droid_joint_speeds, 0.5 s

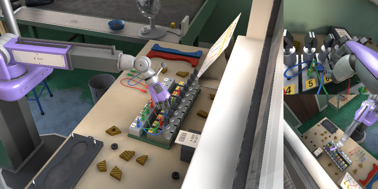R joints -11 88 199 -25 -55 65, 849 107 82, 19 20 -96, 75 -66 1, 2, tips 15 32 122, 16 63 122, 6 37 87, -9 31 78, -19 33 70. Torso joints 590. Base. Camera 1186 -884 962, -34 72 -61, 92 40 -4

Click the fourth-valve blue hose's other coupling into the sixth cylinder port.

[0.03, -0.08, -0.024, 0.08, 0.30, -0.31, 0.99, 0.000, 0.000, 0.000, 0.000, 0.000, 0.000, 0.000, 0.000, 0.000, 0.000, 0.000, 0.000, 0.000, 0.000, 0.000, 0.000, 0.000, 0.000, 0.000]
